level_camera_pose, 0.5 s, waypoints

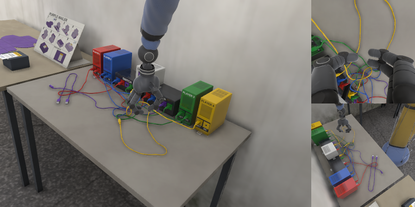R 17 573 930, 4 100 4, -92 6 -39, 23, tips 0 -23 159, 15 22 160, -15 22 160. Base. Camera 673, 5 50 87, 99 -11 0
R504643482504600504408506461023t500500500i500500500m500500500 B500500500

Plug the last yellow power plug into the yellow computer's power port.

R476648488499600499425499434023m500501500
